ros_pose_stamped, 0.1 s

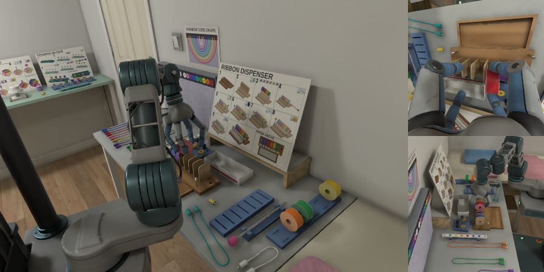R 420 281 126, 7 -29 -96, 55 81 -20, 82, tips 0 -50 157, 51 0 158, 0 51 158, -48 0 157. Base. Camera 157 -544 605, 33 82 -46, 91 -41 -9
pose: {position: {x: 0.4197, y: 0.2814, z: 0.1256}, orientation: {x: 0.279, y: 0.948, z: -0.130, w: 0.075}}
gripper: {position: 0.0820}
thumb: {thumb_x: 0.0000, thumb_y: -0.0496, thumb_z: 0.1573}
index: {index_x: 0.0512, index_y: 0.0000, index_z: 0.1576}
middle: {middle_x: 0.0000, middle_y: 0.0514, middle_z: 0.1576}
ring: {ring_x: -0.0483, ring_y: 0.0000, ring_z: 0.1572}
base: {forward: 0.0000, left: 0.0000, turn_left: 0.000}

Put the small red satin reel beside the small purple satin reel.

pose: {position: {x: 0.4193, y: 0.2767, z: 0.1102}, orientation: {x: 0.281, y: 0.954, z: -0.087, w: 0.050}}
gripper: {position: 0.0789}
index: {index_x: 0.0481, index_y: 0.0000, index_z: 0.1572}
middle: {middle_x: 0.0000, middle_y: 0.0482, middle_z: 0.1571}
ring: {ring_x: -0.0478, ring_y: 0.0000, ring_z: 0.1572}
base: {forward: 0.0001, left: 0.0000, turn_left: 0.000}
